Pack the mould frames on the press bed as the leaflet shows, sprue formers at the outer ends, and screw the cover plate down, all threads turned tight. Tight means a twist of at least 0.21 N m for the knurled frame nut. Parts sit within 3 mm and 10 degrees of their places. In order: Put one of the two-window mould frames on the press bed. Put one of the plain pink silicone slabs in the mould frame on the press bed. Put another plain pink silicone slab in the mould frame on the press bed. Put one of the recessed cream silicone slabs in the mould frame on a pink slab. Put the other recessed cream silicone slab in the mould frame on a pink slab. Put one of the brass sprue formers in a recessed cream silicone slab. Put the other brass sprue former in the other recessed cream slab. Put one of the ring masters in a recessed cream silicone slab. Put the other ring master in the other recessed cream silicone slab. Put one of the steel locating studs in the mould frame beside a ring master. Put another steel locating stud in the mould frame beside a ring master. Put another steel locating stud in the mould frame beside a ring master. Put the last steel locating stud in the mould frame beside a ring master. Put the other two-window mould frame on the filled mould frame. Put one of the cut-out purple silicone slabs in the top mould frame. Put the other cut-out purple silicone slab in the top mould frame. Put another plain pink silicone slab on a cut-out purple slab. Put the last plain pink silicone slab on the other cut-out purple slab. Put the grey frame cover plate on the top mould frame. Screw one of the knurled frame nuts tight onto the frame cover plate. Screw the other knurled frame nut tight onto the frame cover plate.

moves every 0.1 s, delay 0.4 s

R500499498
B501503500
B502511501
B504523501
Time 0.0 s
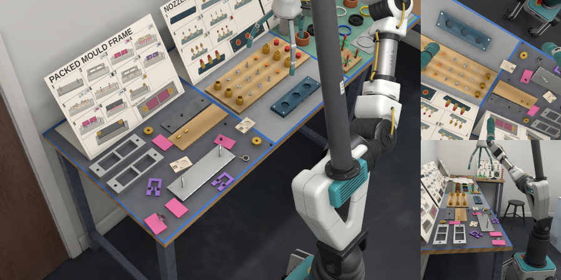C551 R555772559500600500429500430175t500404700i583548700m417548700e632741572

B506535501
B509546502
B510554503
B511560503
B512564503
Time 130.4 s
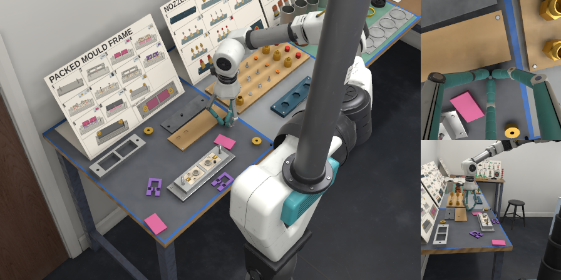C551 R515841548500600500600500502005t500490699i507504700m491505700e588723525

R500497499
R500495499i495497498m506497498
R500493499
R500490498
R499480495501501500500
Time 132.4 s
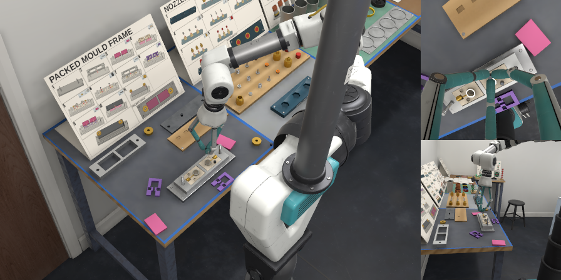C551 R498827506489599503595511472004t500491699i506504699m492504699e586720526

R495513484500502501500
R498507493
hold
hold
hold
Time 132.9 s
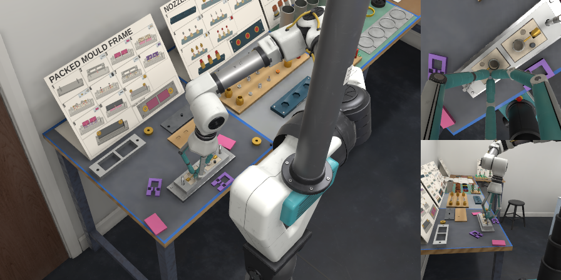C551 R491832488486599506591516461004t500491699i506504699m492504699e572726527

R501500499501500500500
R501502499
R501503499
R501503499
R500502499
R500502499
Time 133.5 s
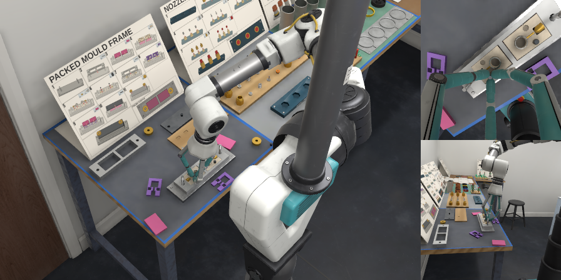C551 R491833487485599506590516461004t500491699i506504699m492504699e571728526

R500501499
hold
Rt500504498i496497499m505497499
hold
R500499498
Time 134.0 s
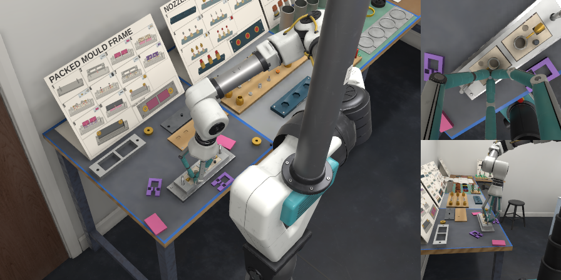C551 R491834488485599507590516461004t500491699i506504699m492504699e571729526

hold
hold
Rt500502499i498498499m502499499
Rt500501500i499500500m499500500
Rt500499500i501501500
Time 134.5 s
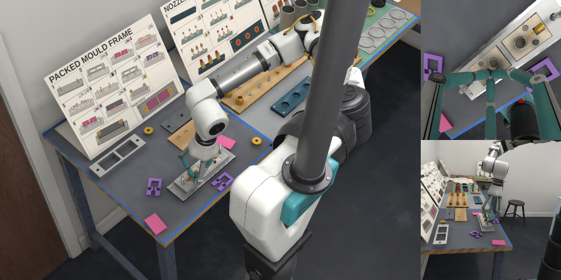C551 R491835488485599507590516461004t500491699i506504700m492504699e571729526

Rt500498500i502501500m498501500
Ri502501500
hold
R500498499i501501500
R500497499t500501500
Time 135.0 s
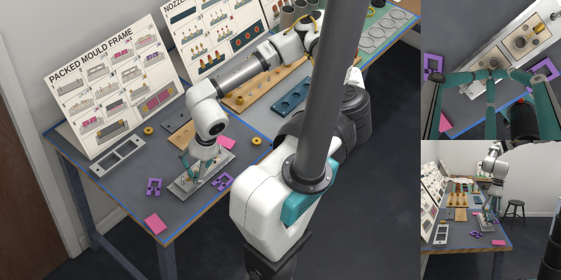C551 R491835487485599507590516461006t500489699i507504700m491504699e571729526

R500493499
R500490499i502501500
R500489499
Rt500499500m500501500
hold
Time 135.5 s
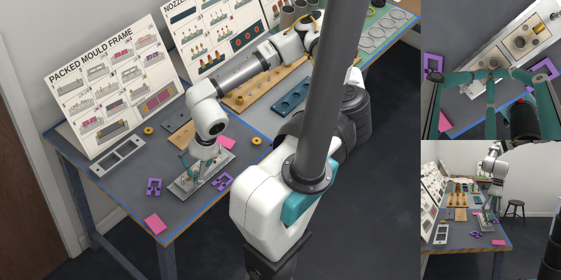C551 R491834488485599507590516461008t500489699i509505700m490505699e571729526

hold
hold
R498494509500492500500t500498500i502501499m498501500
R496491522500482499500
R493491538500469497500i501501500
R490494548500460496500
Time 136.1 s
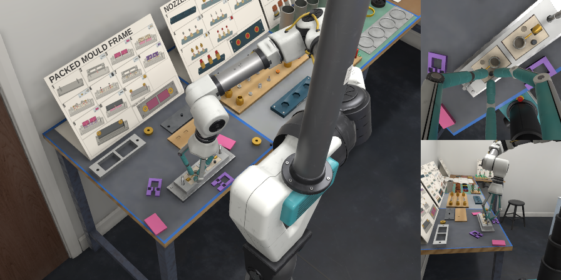C551 R491832488485599507591516461010t500488699i510506700m490506699e571727526

R489497555500454496500e503487502
R488499557500451496500e498490502
R488500557500450497500e491495501
R487501557501449497500
R487500557502449497500
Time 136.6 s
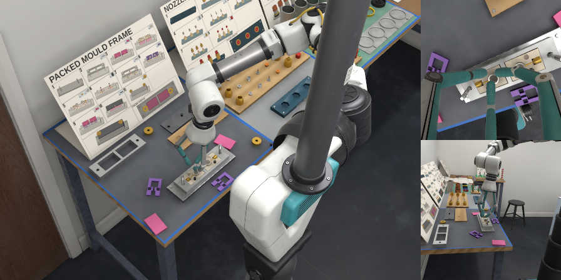C551 R489829498487599502599513490014t500486699i512507699m488507699e574723527

R487500556503449497500
R488500555504449497500
R488501555504450498500
R489502553504451499500
R490503550504454499500
